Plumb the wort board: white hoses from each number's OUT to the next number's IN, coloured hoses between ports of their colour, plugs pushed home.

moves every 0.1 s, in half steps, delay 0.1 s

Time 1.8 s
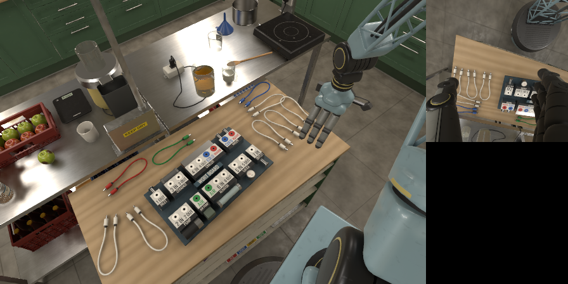C555 R585685396500600500435500424152t500408676i530590678m500590678r470590678e588515337

hold
R500502500
R500510500e500510500
R500522500e500522500
R500532500e500534497
R500540500e500540497
R500550500e500548503
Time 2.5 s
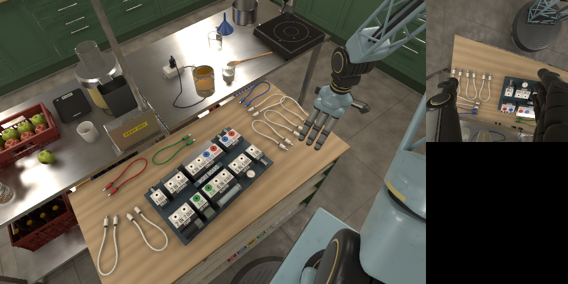C555 R585690396500600500435500424152t500408676i530590678m500590678r470590678e588522337

R500556500e501550508
R500550500e500546506
R498544499e499542502
R500542497e500542500
R498540499e500542500
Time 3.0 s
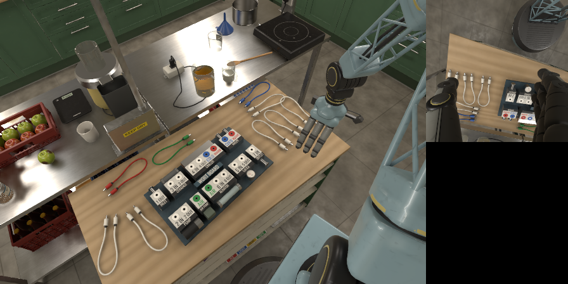C555 R585703396500600500435500424152t500408676i530590678m500590678r470590678e588534338

R500540500e500540497
R500542500e498542499
R500544500e500544500
R500542500e500544500
R500544500e500544500
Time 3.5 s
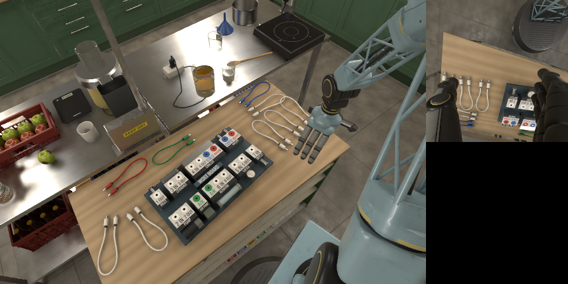C555 R585714396500600500435500424152t500408676i530590678m500590678r470590678e588545338

R500544500e500544500
R498542499e501542498
R500540500e500542497
R500542500e498544499
R500544500e500546500
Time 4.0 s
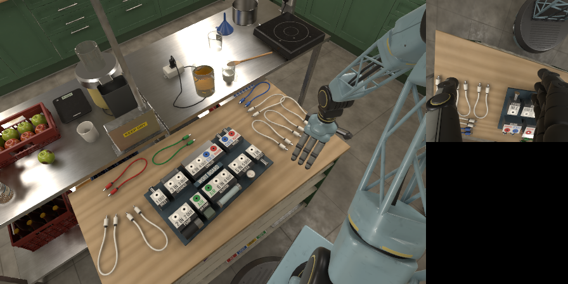C555 R585725396500600500435500424152t500408676i530590678m500590678r470590678e588556338

R500544500e500544500
R500544500e500544500
R500544500e500544500
R498540499e500542497
R500530500e499536492
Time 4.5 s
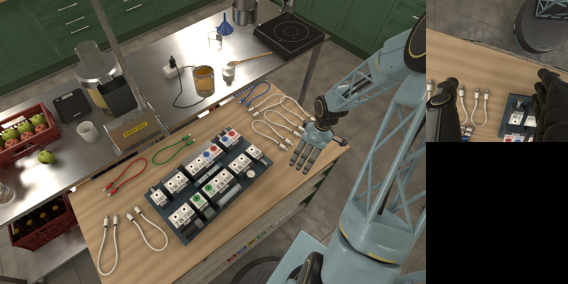C555 R585737396500600500435500424152t500408676i530590678m500590678r470590678e588567338

R501520498e499524492
hold
R500502500
hold
hold
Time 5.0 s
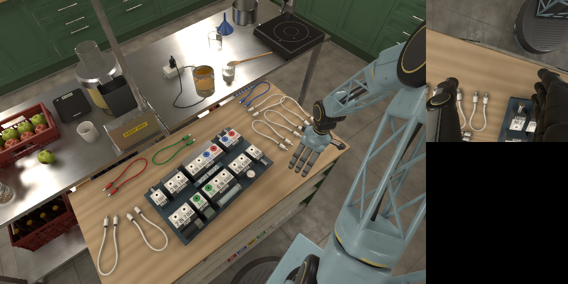C555 R585740396500600500435500424152t500408676i530590678m500590678r470590678e588570337

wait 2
Ri500506497r500506497
Ri500517492r500517492
Ri500522488r500522488
Ri500523487r500523487
Ri500518488r500518488
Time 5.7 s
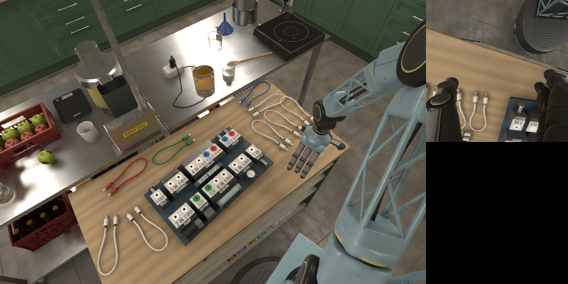C555 R585740396500600500435500424152t500408676i530607670m500590678r470607670e588570337

Ri500514489r500514489
hold
hold
R480500493t500502500m500499500
R456500487t500505500m500495500
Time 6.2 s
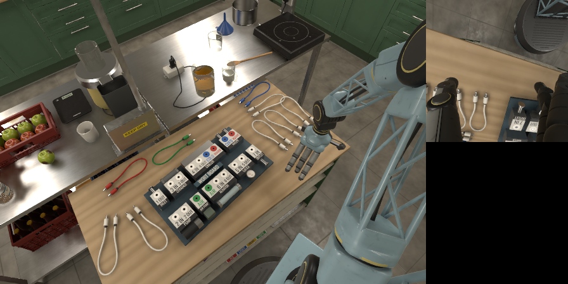C555 R584740396500600500435500424152t500408676i530621660m500590678r470621660e587570337

R427500478t500508500m500492500
R404500472t500510500m500490500
R385502466498502499500t500511500m500490500
R376500464t500509499m500489499
R372500463t500507499m500490499
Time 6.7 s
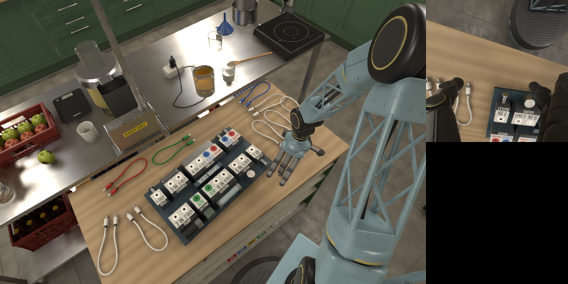C555 R559740389500600500434500425130t500422676i530621660m500575679r470621660e570566339

R372500460t500506499m500490499
R373500461t500506500m500490500
R372500463t500507500m500489500
R372502463t500508500m500488500
R372502463t500509500m500488500
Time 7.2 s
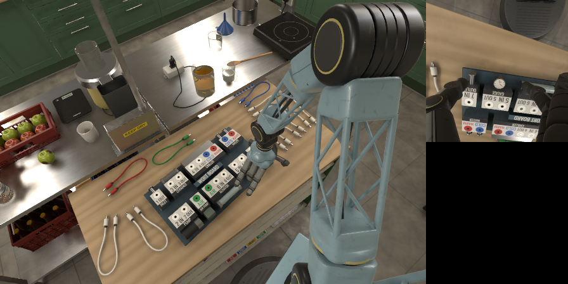C555 R526740379501600500434500425105t500430676i530621660m500559678r470621660e546564338

R372502463t500509500m500488500
R373500461t500509500m500489500
R373500461t500509500m500488500
R373500464t500509500m500488500
R373502464502500501500t500509500m500488500e413508476
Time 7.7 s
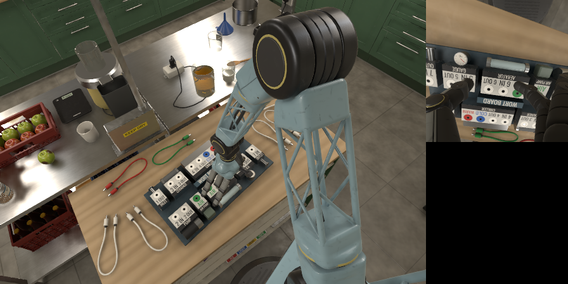C555 R496740371501600500434500425079t500441676i530621660m500544678r470621660e528564336

R373502461502502501500t500509500m500488500e413508474
R372500460502504504500t500510500m500488500e418510473
R373500461t500511500m500489500
R375502463502502504500t500512500m500496500
R373504461503502503500t500512500m500496500
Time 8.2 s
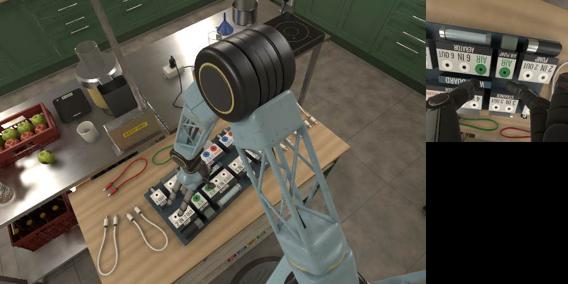C555 R460741360499600501432500427047t500456676i530621660m500526678r470621660e503568328

R372502460503502503500t500512500
R373502461502502504500t500512500
R373504461502502504500m500500501
R375504463502502504500t500507498i500502498m500487496r500502498
R373506459503500505500t500501500i500504496m500499500r500504496
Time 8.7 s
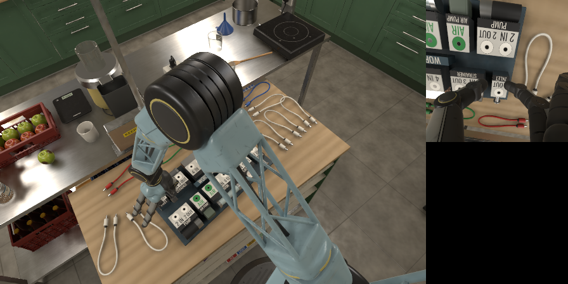C555 R427742351497600503431500428029t500470676i530621661m500523678r470621661e484574320

R376510461t500503500i500504496r500504496
R380516462503500503500t500506499i500504497m500496499r500504497
R388522469503502503500t500515495i500500499m500479491r500500499
R410530474t500501500i500504496m500503500r500504496
R439536483502500504500t500498501m500509503
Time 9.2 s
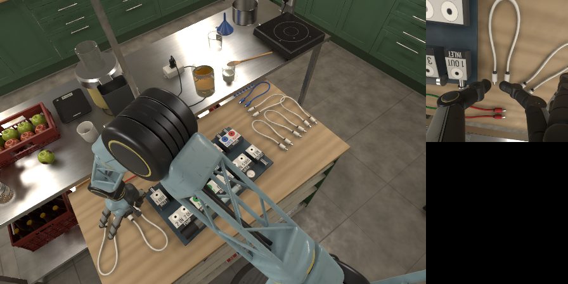C555 R398747342496600505430501429006t500480673i530621660m500509673r470621660e467584313

R471540491
R491538498
R500524500t500499501
hold
hold
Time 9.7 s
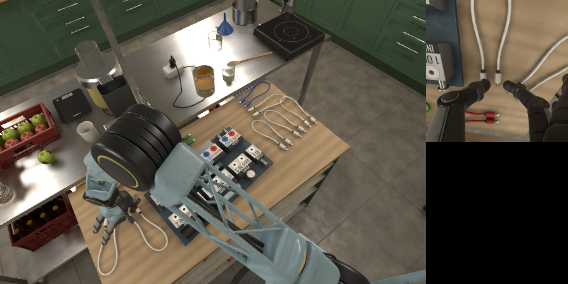C555 R394754341494600506430500428025t500474676i530624657m500523678r470624657e462590314

hold
R500502500t500502500m500498500
R500506500t500501500m500499500
R500510500t500508498i500498502m500488496r500498502
R498510499t500501500i500501500m500499500r500501500
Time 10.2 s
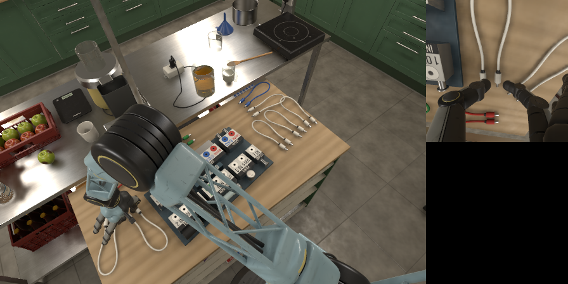C555 R394755341494600506430500428023t500475676i530624657m500522678r470624657e462590314

R498510499t500504499i500500501m500495499r500500501
R498510499t500511496i500495504m500485494r500495504
R500512500t500502500i500499500m500498500r500499500
R500512500t500498501i500502498m500505502r500502498
R498512499
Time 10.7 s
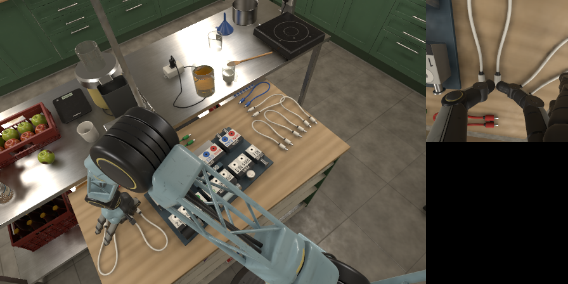C555 R394758340494600506430500428004t500483674i530621659m500510675r470621659e460592314

R498512499502500501500
R500512500
R500510500
R500510500
R498512499
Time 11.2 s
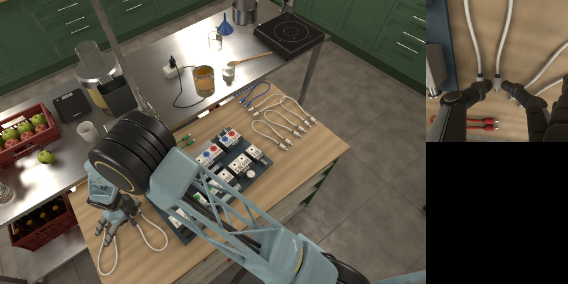C555 R393761340494600506430500428017t500479675i530625656m500519678r470625656e459594314

R498512499
R498512499
R500512500
R501512498
R500510500
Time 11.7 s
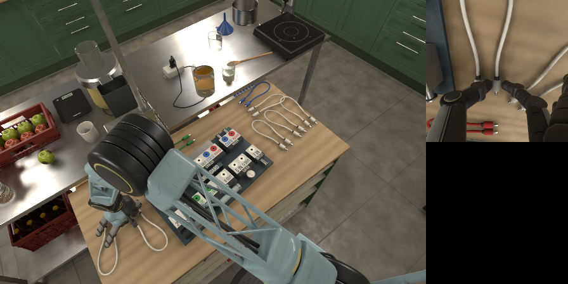C555 R393764340494600507430500428017t500479675i530625656m500519678r470625656e457597314

R500510500
R500510500
hold
R500502500
hold
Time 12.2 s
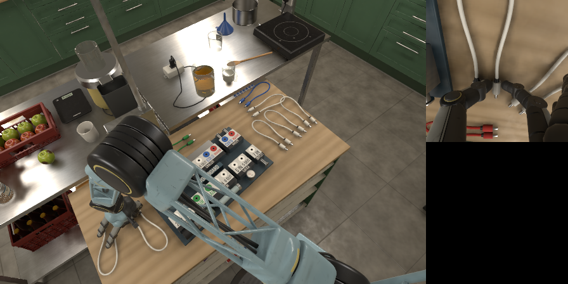C555 R393766340494600507430500428017t500479675i530625656m500519678r470625656e456598314

R502502501
Rt500501500m500499500
Rt500504500m500496500
R500504500
Rm500496500
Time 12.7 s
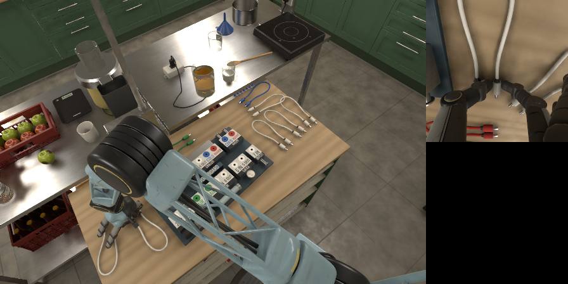C555 R393766340494600507430500428014t500480676i530625656m500518678r470625656e456598314

Rt500504498i500499501m500492497r500499501
Rt500516493i500494505m500474488r500494505
R500502500t500528486i500493506m500459475r500493506
Rt500531483i500493506m500456471r500493506
Rt500531484i500492506m500456472r500492506
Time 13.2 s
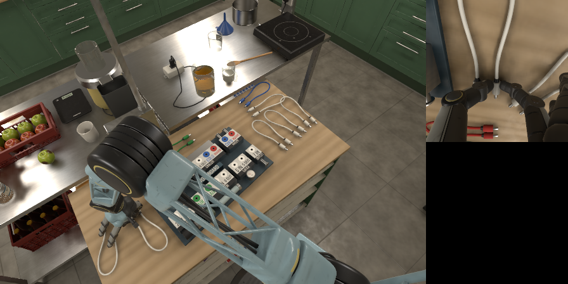C555 R393766340494600507430500428009t500482675i530620661m500514677r470620661e456599314

Ri500492506r500492506
Ri500492506r500492506
Ri500492505r500492505
R501490498i500492505r500492505
R501478498i500492505m500455471r500492505
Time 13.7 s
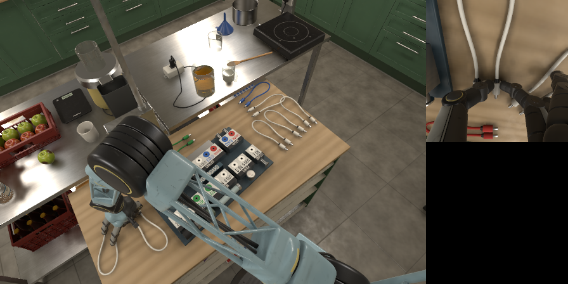C555 R393766340494600507430500428008t500483675i530608669m500514677r470608669e456599314

R502462501497502497500i500492505r500492505e514478496
R502454504494508495500i500493504r500493504e517478501
R501456508486518488500e519490518
R501460511480528483500e516508537
R503464515474536478500
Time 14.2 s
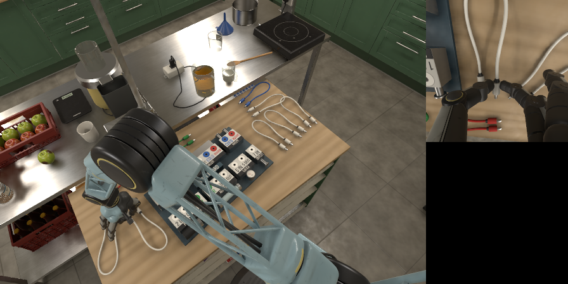C555 R394756341501600499422500437008t500483675i530599675m500514677r470599675e460595317

R503466515471538478500
R504468517467536480500i500498500r500498500
R506468518464536483500
R509468521463536485500i500498501r500498501
R510466519463536488500i500498501r500498501
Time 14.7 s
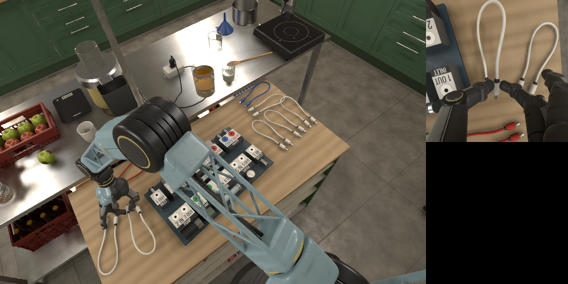C555 R395747344511594469406500465008t500483675i530596675m500514677r470596675e465602331

R510466519462536489500
R510466519461536491500
R512468520460536492500
R513470519460536495500
R514474517459534499500
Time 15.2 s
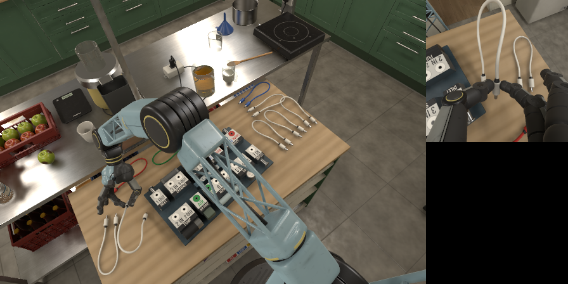C555 R398738348503578438400500496008t500483675i530595676m500514677r470595676e474610346

R514476517459536502500
R516480516461536503500
R517484514462536505500
R520486514462536508500
R521484518463538510500
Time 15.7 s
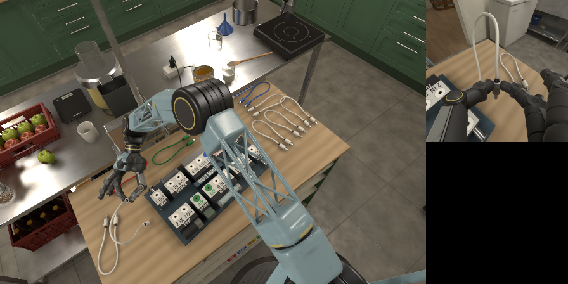C555 R401732351478554419404500526008t500483675i530595676m500514677r470595676e489617361

R529480524464538514500
R535474530466538516500
R544466537467538517500
R549460541470538517500
R546460541474534515500
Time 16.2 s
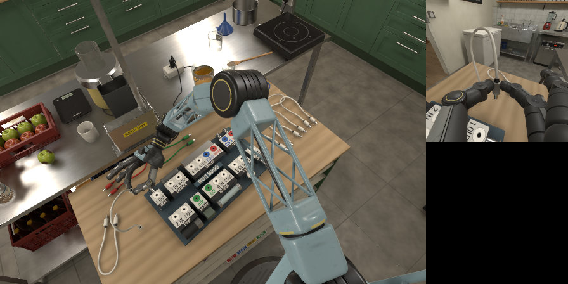C555 R409724360445525421418499557008t500483675i530595676m500514677r470595676e513620373

R542464538480528515500
R538470532483522514500e565506518
R535476530487518513500
R526488525489514509500
R519502518492510506500
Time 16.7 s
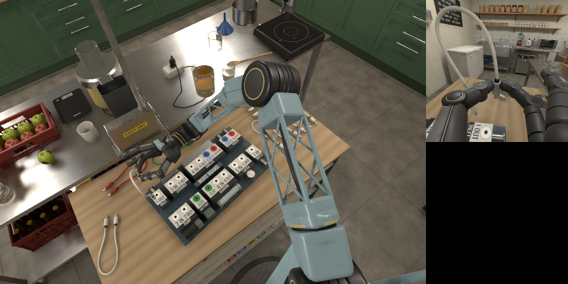C555 R418717368428508431431499572008t500483675i530595676m500514677r470595676e530620378

R511506509
R505502504499502502500
hold
hold
hold
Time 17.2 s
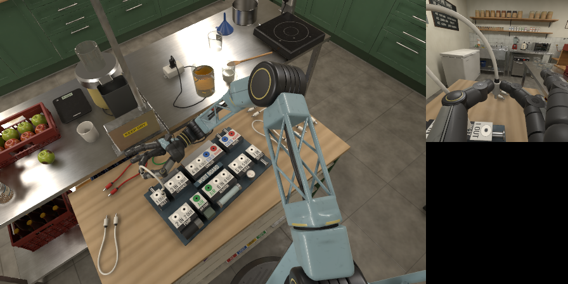C555 R420718369426506433432500574008t500483675i530595676m500514677r470595676e533622379

hold
hold
hold
hold
hold
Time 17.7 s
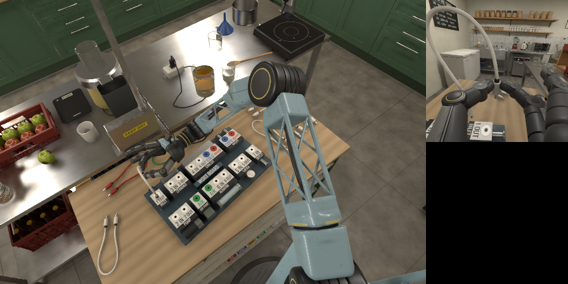C555 R420718369426506432432500574008t500483675i530595676m500514677r470595676e533622379

hold
hold
hold
hold
hold
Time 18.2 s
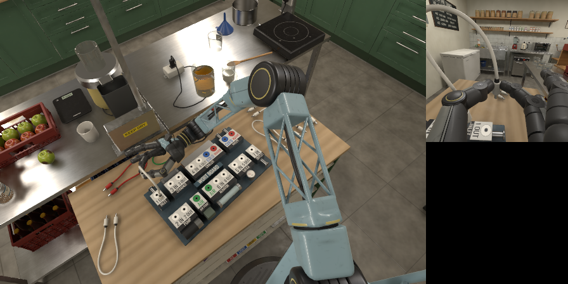C555 R420718369426506432432500574008t500483675i530595676m500514677r470595676e533622379

hold
hold
hold
hold
hold
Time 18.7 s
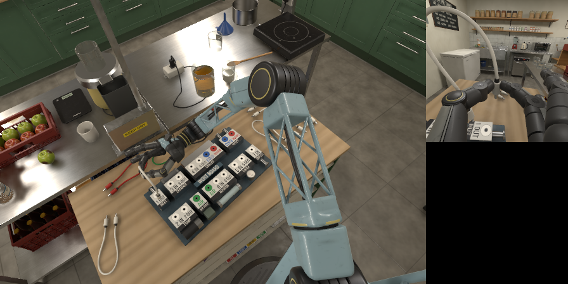C555 R420718369426506432432500574008t500483675i530595676m500514677r470595676e533622379

hold
hold
hold
hold
R496516499
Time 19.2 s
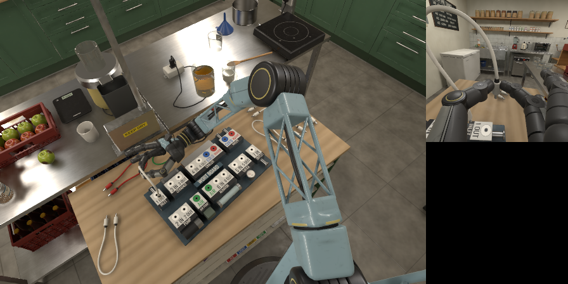C555 R420718369426506432432500574008t500483675i530595676m500514677r470595676e533622379

R493534499
R492552501500500497500
R494558500
R501560496501500498500
R506558492504500498500
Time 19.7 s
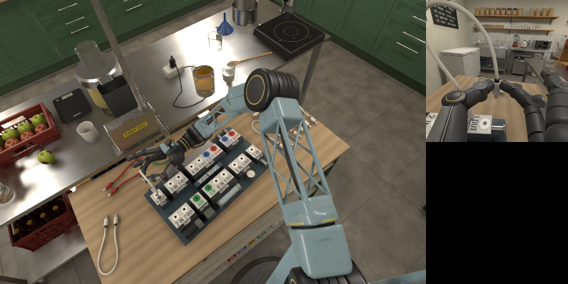C555 R419730369427507432432500573008t500483675i530595676m500514677r470595676e530632381

R512556486507500495500
R515552482508500494500
R518544479508500494500
R517534480508500494500
R510518488
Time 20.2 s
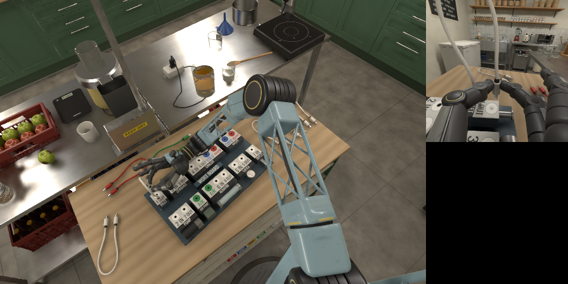C555 R422743365427514433432499573008t500483675i530595676m500514677r470595676e530636382

R505506494503500497500
hold
hold
hold
hold
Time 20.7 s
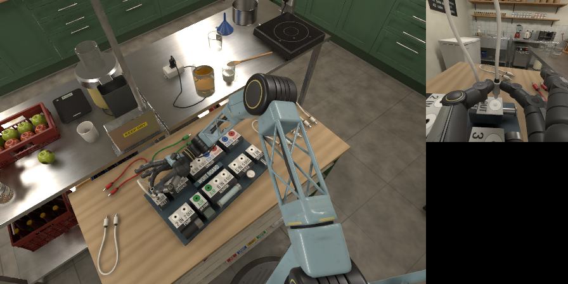C555 R423743364427516433432499573008t500483675i530595676m500514677r470595676e530635382

R500506500
R498514499
R498520499
R498518499
R500516500
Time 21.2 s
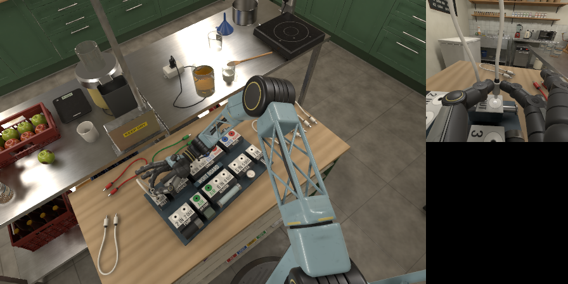C555 R423747364427516433432499573008t500483675i530595676m500514677r470595676e529638382

R500516500
R500514500
R500512500e494508500
R502510501e493504499
R502510501503500500500
